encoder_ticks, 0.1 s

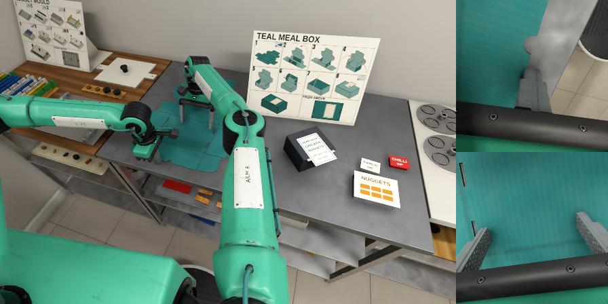R joints 83 -5 -88 31 -79 102 -134, 694 13 878, -40 6 -91, 16 99 0, 109. L joints 89 34 -99 113 -94 82 -13, 500 106 872, -1 0 -100, -100 3 1, 0. Torso joints 591. Base. Camera 103 -235 1521, 58 13 -80, 17 -99 -3
2990,1996,1046,2397,1149,3210,519,109,3056,2438,918,3331,975,2977,1899,0,591,0,0,2048

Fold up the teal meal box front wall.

2984,1990,1042,2387,1146,3208,515,110,3056,2443,924,3329,974,2969,1891,0,591,0,0,2048
